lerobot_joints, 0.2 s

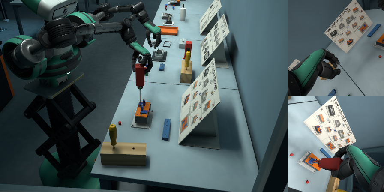R joints 128 3 -106 91 -94 80 -117, 468 78 276, 4 -35 -94, 96 28 -6, 37, tips 10 18 124, 22 69 124, 7 71 125, -10 43 56, -21 37 54. L joints 89 102 -65 127 86 -71 28, 399 377 278, 1 0 -100, -100 1 -1, 11, tips 15 -35 125, 24 -63 126, 7 -58 125, -9 -41 61, -21 -39 55. Torso joints 296. Base. Camera 975 -943 883, -36 75 -55, 90 43 0
{"right_j1.pos": 128.2, "right_j2.pos": 3.4, "right_j3.pos": -106.4, "right_j4.pos": 91.1, "right_j5.pos": -94.3, "right_j6.pos": 79.7, "right_j7.pos": -117.0, "right_grip.pos": 39, "right_thumb_x.pos": 9.6, "right_thumb_y.pos": 17.6, "right_thumb_z.pos": 124.5, "right_index_x.pos": 21.9, "right_index_y.pos": 68.8, "right_index_z.pos": 124.3, "right_middle_x.pos": 6.6, "right_middle_y.pos": 70.9, "right_middle_z.pos": 125.5, "right_ring_x.pos": -10.4, "right_ring_y.pos": 42.9, "right_ring_z.pos": 56.2, "right_little_x.pos": -21.1, "right_little_y.pos": 37.5, "right_little_z.pos": 54.2, "left_j1.pos": 88.5, "left_j2.pos": 101.7, "left_j3.pos": -65.2, "left_j4.pos": 127.1, "left_j5.pos": 85.9, "left_j6.pos": -70.8, "left_j7.pos": 27.7, "left_grip.pos": 11, "left_thumb_x.pos": 14.6, "left_thumb_y.pos": -34.7, "left_thumb_z.pos": 124.5, "left_index_x.pos": 23.7, "left_index_y.pos": -62.9, "left_index_z.pos": 126.3, "left_middle_x.pos": 6.8, "left_middle_y.pos": -57.8, "left_middle_z.pos": 125.3, "left_ring_x.pos": -9.5, "left_ring_y.pos": -41.1, "left_ring_z.pos": 60.9, "left_little_x.pos": -20.5, "left_little_y.pos": -38.5, "left_little_z.pos": 54.9, "t1.pos": 296.3, "forward.pos": 0.0, "left.pos": 0.0, "turn_left.pos": 0.0}

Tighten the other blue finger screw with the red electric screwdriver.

{"right_j1.pos": 127.9, "right_j2.pos": 3.4, "right_j3.pos": -106.7, "right_j4.pos": 91.2, "right_j5.pos": -94.3, "right_j6.pos": 79.5, "right_j7.pos": -117.0, "right_grip.pos": 23, "right_thumb_x.pos": 12.2, "right_thumb_y.pos": 34.6, "right_thumb_z.pos": 121.9, "right_index_x.pos": 21.9, "right_index_y.pos": 63.0, "right_index_z.pos": 123.3, "right_middle_x.pos": 5.6, "right_middle_y.pos": 61.3, "right_middle_z.pos": 122.6, "right_ring_x.pos": -10.6, "right_ring_y.pos": 43.1, "right_ring_z.pos": 55.7, "right_little_x.pos": -20.5, "right_little_y.pos": 37.5, "right_little_z.pos": 54.5, "left_j1.pos": 88.5, "left_j2.pos": 101.6, "left_j3.pos": -65.2, "left_j4.pos": 127.0, "left_j5.pos": 85.9, "left_j6.pos": -70.8, "left_j7.pos": 27.7, "left_grip.pos": 11, "left_thumb_x.pos": 14.5, "left_thumb_y.pos": -34.6, "left_thumb_z.pos": 124.6, "left_index_x.pos": 23.7, "left_index_y.pos": -62.8, "left_index_z.pos": 126.3, "left_middle_x.pos": 6.8, "left_middle_y.pos": -57.3, "left_middle_z.pos": 125.3, "left_ring_x.pos": -9.6, "left_ring_y.pos": -41.1, "left_ring_z.pos": 60.9, "left_little_x.pos": -20.8, "left_little_y.pos": -39.3, "left_little_z.pos": 54.7, "t1.pos": 296.1, "forward.pos": -0.1, "left.pos": 0.0, "turn_left.pos": 0.0}
